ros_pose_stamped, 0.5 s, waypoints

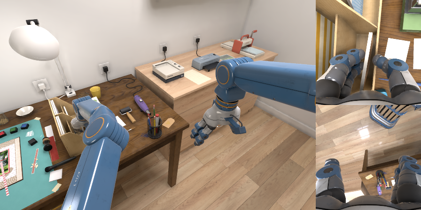R 478 -100 326, 0 0 -100, -41 91 0, 115, tips 0 -72 116, 15 70 117, -15 70 117. L 618 516 97, 23 40 -89, 79 -61 -7, 14, tips 0 20 115, 16 -16 117, -15 -18 118. Camera 65 16 749, 77 15 -62, 19 -98 0
right_pose: {position: {x: 0.4779, y: -0.1000, z: 0.3264}, orientation: {x: 0.212, y: -0.977, z: 0.002, w: 0.001}}
right_gripper: {position: 0.1146}
right_thumb: {thumb_x: 0.0000, thumb_y: -0.0717, thumb_z: 0.1157}
right_index: {index_x: 0.0153, index_y: 0.0705, index_z: 0.1174}
right_middle: {middle_x: -0.0153, middle_y: 0.0705, middle_z: 0.1174}
left_pose: {position: {x: 0.6179, y: 0.5160, z: 0.0966}, orientation: {x: -0.875, y: -0.422, z: -0.194, w: 0.134}}
left_gripper: {position: 0.0142}
left_thumb: {thumb_x: 0.0000, thumb_y: 0.0199, thumb_z: 0.1152}
left_index: {index_x: 0.0155, index_y: -0.0155, index_z: 0.1170}
left_middle: {middle_x: -0.0148, middle_y: -0.0184, middle_z: 0.1183}

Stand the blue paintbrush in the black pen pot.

right_pose: {position: {x: 0.4780, y: -0.1000, z: 0.3264}, orientation: {x: 0.212, y: -0.977, z: 0.002, w: 0.001}}
left_pose: {position: {x: 0.6179, y: 0.5161, z: 0.1151}, orientation: {x: -0.875, y: -0.422, z: -0.194, w: 0.134}}
left_gripper: {position: 0.0179}
left_thumb: {thumb_x: 0.0000, thumb_y: 0.0205, thumb_z: 0.1156}
left_index: {index_x: 0.0155, index_y: -0.0195, index_z: 0.1170}
left_middle: {middle_x: -0.0148, middle_y: -0.0195, middle_z: 0.1176}
